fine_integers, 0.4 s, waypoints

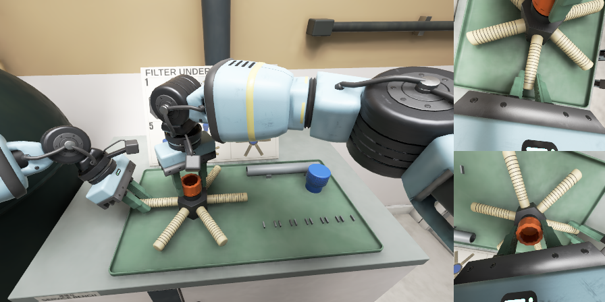R 550 40 85, 0 0 -100, -44 90 0, 46. L 553 156 32, 0 -50 -87, -100 2 -1, 21. Base. Head -6 37. Camera 212 -9 431, 80 -8 -60, -10 -100 0
55002,4014,8465,7136,-30559,-20,4621,55340,15641,3215,19113,-19472,5137,2065,0,0,0,-989,6410

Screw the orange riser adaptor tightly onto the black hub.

54980,4039,8461,-6795,-30659,-69,4103,55314,15587,3266,19048,-19502,5140,1503,2,-1,-1,-983,6411
